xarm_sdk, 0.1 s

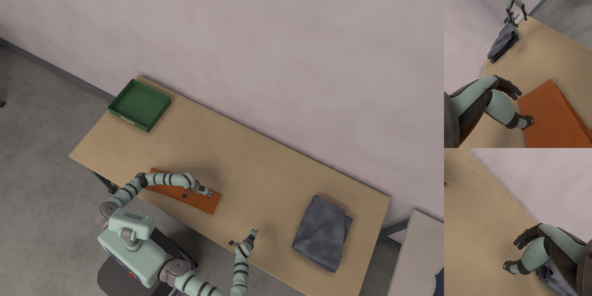R 475 -415 938, 14 0 -99, 99 1 14, 36, tips 13 15 105, 17 63 105, 4 63 105. L 511 -48 904, 0 -1 -100, -46 89 -1, 46, tips 13 -10 104, 18 -68 105, 3 -69 105. Base. Camera 94 -457 2741, 36 25 -90, 60 -80 2
right.set_servo_cartesian([475.3, -414.9, 937.7, 171.8, -0.2, 90.5])
right.set_gripper_position(382)
right.move_thumb(12.7, 14.6, 104.7)
right.move_index(17.3, 63.4, 105.4)
right.move_middle(3.7, 63.4, 105.1)
left.set_servo_cartesian([511.3, -48.5, 904.4, -179.3, -0.2, -152.9])
left.set_gripper_position(484)
left.move_thumb(12.7, -10.0, 104.2)
left.move_index(17.7, -68.3, 105.5)
left.move_middle(3.2, -68.7, 105.4)
base.move(0.0, 0.0, 0.0)

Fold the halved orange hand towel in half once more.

right.set_servo_cartesian([475.2, -415.0, 937.6, 171.7, -0.2, 90.5])
right.set_gripper_position(387)
right.move_thumb(12.8, 14.7, 104.7)
right.move_index(17.6, 63.9, 105.3)
left.set_servo_cartesian([522.5, -82.4, 893.7, -179.4, 0.2, -159.9])
left.set_gripper_position(486)
left.move_thumb(12.8, -9.7, 104.2)
left.move_middle(3.2, -68.5, 105.4)
